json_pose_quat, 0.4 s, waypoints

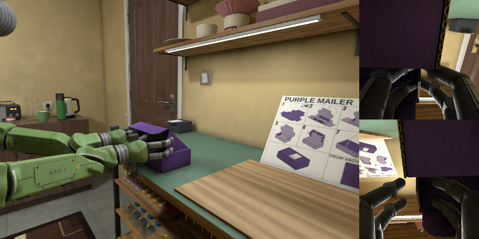R 514 -98 944, 100 -1 5, 1 100 2, 40, tips 18 -28 146, 18 28 146, -18 28 146, -18 -28 146. L 532 94 944, 100 4 6, -4 100 -2, 0, tips 19 6 145, 18 -6 145, -18 -6 146, -18 6 146. Base. Camera 115 -653 1136, 63 76 -16, 77 -64 1
{"right": {"position": [0.514, -0.098, 0.944], "rotation": [0.725, 0.008, 0.689, 0.003], "gripper": 0.040, "thumb": [0.018, -0.028, 0.146], "index": [0.018, 0.028, 0.146], "middle": [-0.018, 0.028, 0.146], "ring": [-0.018, -0.028, 0.146]}, "left": {"position": [0.532, 0.094, 0.944], "rotation": [0.727, -0.020, 0.687, 0.005], "gripper": 0.000, "thumb": [0.019, 0.006, 0.145], "index": [0.018, -0.006, 0.145], "middle": [-0.018, -0.006, 0.146], "ring": [-0.018, 0.006, 0.146]}, "base": [0.000, 0.000, 0.000]}

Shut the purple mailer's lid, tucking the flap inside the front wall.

{"right": {"position": [0.474, -0.142, 0.981], "rotation": [0.659, -0.079, 0.748, -0.024], "thumb": [0.018, -0.029, 0.146]}, "left": {"position": [0.532, 0.094, 0.943], "rotation": [0.726, -0.021, 0.687, 0.006], "thumb": [0.019, -0.021, 0.127], "index": [0.017, 0.032, 0.117], "middle": [-0.019, 0.036, 0.112], "ring": [-0.019, -0.033, 0.117]}}
